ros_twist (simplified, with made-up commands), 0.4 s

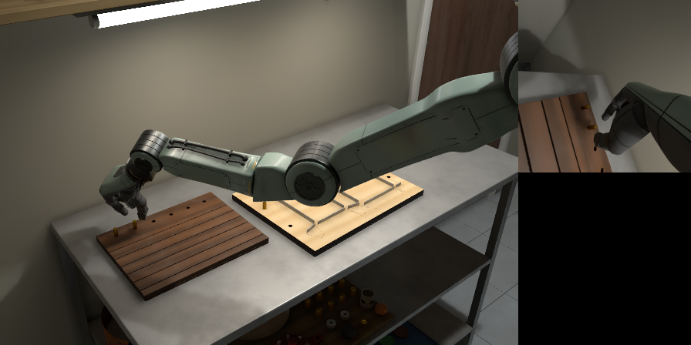R 754 422 67, 18 -29 -94, 84 54 0, 17, tips 19 31 148, 20 82 150, 8 52 90, -13 48 80. Camera -299 771 798, 71 -49 -50, -57 -82 -1

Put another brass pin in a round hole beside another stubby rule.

twist: {linear: {x: 0.000, y: -0.002, z: -0.060}, angular: {x: 0.00, y: 0.00, z: 0.00}}
gripper: {position: 0.010}
thumb: {thumb_x: 0.000, thumb_y: 0.010, thumb_z: 0.000}
index: {index_x: 0.001, index_y: -0.015, index_z: 0.000}
middle: {middle_x: 0.000, middle_y: 0.000, middle_z: 0.000}
ring: {ring_x: 0.000, ring_y: 0.000, ring_z: 0.000}
